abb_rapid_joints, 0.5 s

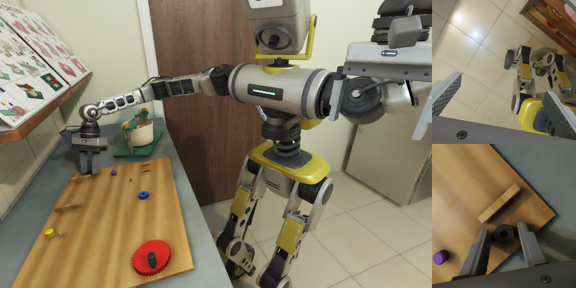R joints 64 68 -70 73 -86 65 -34, 520 -449 24, 31 21 -93, 57 -82 1, 37. L joints 28 120 18 134 -36 100 -133, 195 281 309, 0 0 -100, 0 -100 0, 110. Torso joints 390. Base. Camera 613 359 441, -59 -67 -44, -74 67 -3
T_ROB_R: MoveAbsJ [64.0,68.1,-69.7,73.0,-85.9,64.6,-34.4], vmax, fine, tool0;
T_ROB_R: g_MoveTo 36.8;
T_ROB_L: MoveAbsJ [28.1,120.2,18.1,134.1,-36.0,100.5,-133.5], vmax, fine, tool0;
T_ROB_L: g_MoveTo 110.0;
Set_torso [390.0];
Set_base [0.0,0.0,0.0];

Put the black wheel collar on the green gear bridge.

T_ROB_R: MoveAbsJ [63.9,71.6,-69.1,76.4,-84.9,65.5,-34.2], vmax, fine, tool0;
T_ROB_R: g_MoveTo 0.0;
T_ROB_L: MoveAbsJ [28.4,120.2,18.0,134.2,-35.9,100.6,-133.4], vmax, fine, tool0;
